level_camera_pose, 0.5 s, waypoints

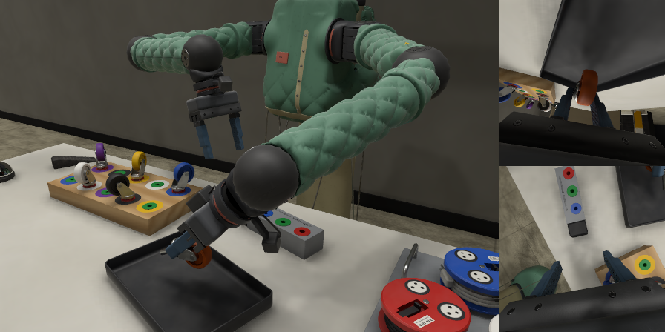R -60 279 817, 21 95 -23, -74 0 -67, 78. L -115 348 541, -65 69 32, -45 0 -89, 32. Camera 428, 0 37 93, 100 1 0
R485570454521595477426500433078 L471587385435569532455500411032

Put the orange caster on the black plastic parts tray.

R481567458522595477426501433078 L471587385435569532455499411022
